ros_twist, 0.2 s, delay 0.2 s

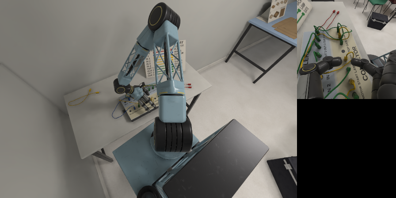R 443 -183 109, -33 -65 -68, -92 40 6, 23, tips 0 -24 158, 30 124 158, 0 22 160, -30 124 157. Base. Head -37 58. Camera -4 162 971, 43 -32 -85, -60 -80 0

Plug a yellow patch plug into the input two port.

twist: {linear: {x: 0.180, y: 0.115, z: 0.117}, angular: {x: 0.36, y: -0.19, z: -0.39}}
gripper: {position: 0.023}
thumb: {thumb_x: 0.000, thumb_y: 0.000, thumb_z: 0.000}
index: {index_x: 0.000, index_y: 0.000, index_z: 0.000}
middle: {middle_x: 0.000, middle_y: 0.000, middle_z: 0.000}
ring: {ring_x: 0.000, ring_y: 0.000, ring_z: 0.000}
cmd_vel: {linear: {x: 0.000, y: 0.000}, angular: {z: 0.00}}
head: {pan: 0.00, tilt: 0.00}
